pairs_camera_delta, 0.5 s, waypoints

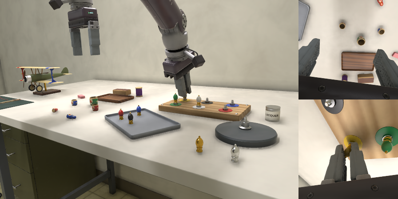R 113 -27 744, 23 80 55, -70 53 -48, 13. L -197 -150 722, 4 98 21, -71 -12 70, 94. Camera 188, -4 -98 -21

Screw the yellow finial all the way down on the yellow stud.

R: position x=+1 y=+1 z=+1 rotation rx=+16.0 ry=+55.0 rz=+37.8 grip=-13 | L: position x=+0 y=+0 z=+1 rotation rx=+0.0 ry=+0.0 rz=+0.1
